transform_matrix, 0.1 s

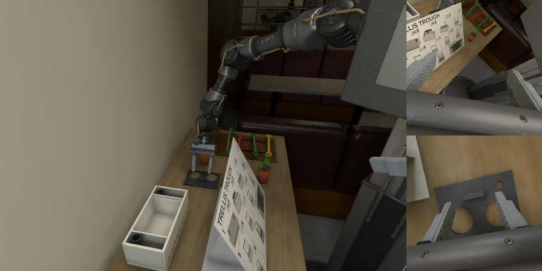R 320 -581 55, 31 31 -90, 70 -71 0, 62. L 358 52 517, -36 -76 -54, -93 26 25, 110. Camera 768 121 695, -48 -73 -49, -84 54 0
right matrix: 0.641 0.700 0.315 0.320 0.629 -0.714 0.306 -0.581 0.439 0.002 -0.898 0.055; gripper: 0.062
left matrix: 0.050 -0.931 -0.362 0.358 -0.598 0.262 -0.757 0.052 0.800 0.254 -0.544 0.517; gripper: 0.110

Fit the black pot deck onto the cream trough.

right matrix: 0.641 0.700 0.315 0.322 0.629 -0.714 0.306 -0.577 0.439 0.002 -0.899 0.045
left matrix: 0.051 -0.931 -0.360 0.359 -0.598 0.260 -0.758 0.052 0.800 0.254 -0.543 0.517
